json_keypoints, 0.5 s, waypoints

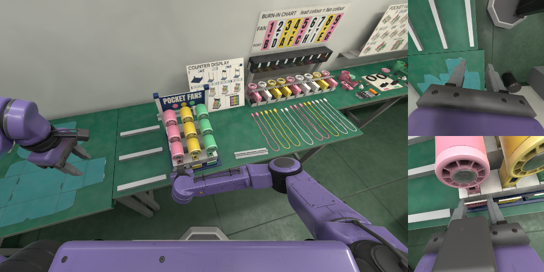R 429 108 61, 68 18 -71, 26 -97 0, 49. L 330 380 324, 0 0 -100, -100 0 0, 46. Base. Head 0 54. Camera 123 0 760, 58 0 -81, 0 -100 0
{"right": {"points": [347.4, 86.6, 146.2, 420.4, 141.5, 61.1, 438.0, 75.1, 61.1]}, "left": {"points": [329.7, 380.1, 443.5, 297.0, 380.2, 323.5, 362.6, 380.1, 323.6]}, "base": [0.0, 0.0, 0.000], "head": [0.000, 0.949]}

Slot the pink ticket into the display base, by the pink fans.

{"right": {"points": [347.2, 86.7, 131.8, 421.5, 136.8, 46.8, 436.6, 80.0, 46.8]}, "left": {"points": [329.7, 379.7, 443.5, 297.1, 379.8, 323.4, 362.7, 379.7, 323.5]}, "base": [-0.4, 0.0, 0.000]}
